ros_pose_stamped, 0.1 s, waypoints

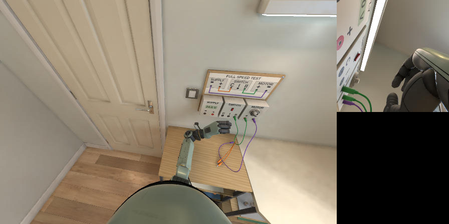R 561 -382 280, 4 -100 -6, -22 -7 97, 4, tips 22 40 128, 24 73 130, 8 53 89, -14 48 79. Base. Camera 112 1 854, 71 1 -70, 2 -100 0
pose: {position: {x: 0.5606, y: -0.3816, z: 0.2804}, orientation: {x: 0.726, y: -0.069, z: 0.090, w: 0.679}}
gripper: {position: 0.0042}
thumb: {thumb_x: 0.0218, thumb_y: 0.0396, thumb_z: 0.1283}
index: {index_x: 0.0240, index_y: 0.0733, index_z: 0.1304}
middle: {middle_x: 0.0081, middle_y: 0.0525, middle_z: 0.0893}
ring: {ring_x: -0.0136, ring_y: 0.0481, ring_z: 0.0794}
base: {forward: 0.0000, left: 0.0000, turn_left: 0.000}

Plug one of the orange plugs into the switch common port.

pose: {position: {x: 0.5505, y: -0.3808, z: 0.2769}, orientation: {x: 0.726, y: -0.071, z: 0.089, w: 0.679}}
gripper: {position: 0.0036}
thumb: {thumb_x: 0.0214, thumb_y: 0.0396, thumb_z: 0.1283}
index: {index_x: 0.0236, index_y: 0.0732, index_z: 0.1302}
middle: {middle_x: 0.0081, middle_y: 0.0521, middle_z: 0.0888}
ring: {ring_x: -0.0136, ring_y: 0.0483, ring_z: 0.0790}
